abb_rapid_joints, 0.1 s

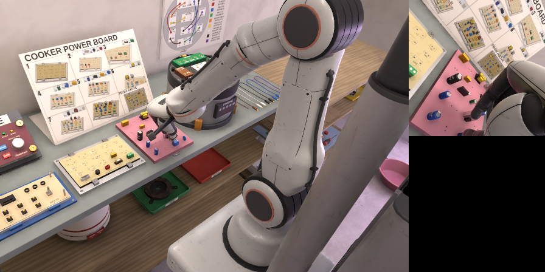R joints 2 1 144 -117 22 95, 519 -93 63, 3 -36 -93, 100 -6 6, 8, tips 21 46 177, 22 87 178, 9 62 105, -14 56 93, -30 55 84. Torso joints 471. Base. Camera -111 488 780, 49 -60 -64, -69 -71 15
MoveAbsJ [2.3,1.3,143.6,-117.1,21.6,95.0], vmax, fine, tool0;
g_MoveTo 7.7;
Set_thumb [21.4,45.6,176.5];
Set_index [21.8,87.4,178.3];
Set_middle [9.2,61.9,105.2];
Set_ring [-13.7,56.4,93.4];
Set_little [-30.1,55.2,84.4];
Set_torso [471.4];
Set_base [0.0,0.0,0.0];

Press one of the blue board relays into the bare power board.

MoveAbsJ [6.6,1.5,144.7,-126.5,20.3,101.8], vmax, fine, tool0;
g_MoveTo 7.8;
Set_thumb [21.4,45.4,176.6];
Set_index [22.1,86.7,178.1];
Set_middle [9.2,61.9,105.4];
Set_ring [-13.8,56.6,93.5];
Set_little [-29.7,55.1,84.3];
